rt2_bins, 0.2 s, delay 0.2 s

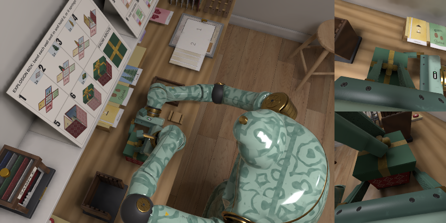R 552 7 848, -8 83 -55, 100 9 -1, 110. L 546 45 924, 63 6 -77, 10 -100 1, 39. Base. Camera 272 429 2077, 18 -43 -88, -91 -42 2

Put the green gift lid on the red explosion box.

0 129 123 132 128 128 128 1 128 128 127 128 128 128 183 128 128 128
